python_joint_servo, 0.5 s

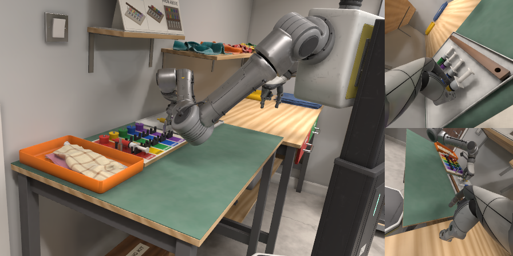R joints 98 80 -143 130 -33 0 99, 408 -223 130, 0 0 -100, 34 94 0, 47, tips 12 8 134, 16 94 136, 7 47 81, -11 43 71. L joints 25 32 -24 106 54 -73 -37, 628 190 36, 20 6 -98, -31 95 0, 8, tips 16 -33 134, 17 -67 136, 7 -47 71, -11 -45 63. Torso joints 757. Base. Camera -400 1083 434, 68 -68 -29, -68 -73 11
right.servo_j([1.717, 1.403, -2.503, 2.262, -0.572, 0.008, 1.733])
right.gripper.move(0.047)
right.move_thumb(0.012, 0.008, 0.134)
right.move_index(0.016, 0.094, 0.136)
right.move_middle(0.007, 0.047, 0.081)
right.move_ring(-0.011, 0.043, 0.071)
left.servo_j([0.429, 0.564, -0.422, 1.848, 0.939, -1.282, -0.644])
left.gripper.move(0.008)
left.move_thumb(0.016, -0.033, 0.134)
left.move_index(0.017, -0.067, 0.136)
left.move_middle(0.007, -0.047, 0.071)
left.move_ring(-0.011, -0.045, 0.063)
torso.move(0.757)
base.move(0.000, 0.000, 0.000)

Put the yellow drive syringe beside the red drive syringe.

right.servo_j([1.717, 1.402, -2.503, 2.263, -0.573, 0.007, 1.733])
right.move_index(0.016, 0.093, 0.136)
right.move_middle(0.007, 0.047, 0.080)
right.move_ring(-0.011, 0.043, 0.072)
left.servo_j([0.413, 0.622, -0.375, 2.008, 0.965, -1.371, -0.540])
left.gripper.move(0.000)
left.move_thumb(0.017, -0.040, 0.132)
left.move_index(0.018, -0.060, 0.133)
left.move_ring(-0.011, -0.044, 0.064)
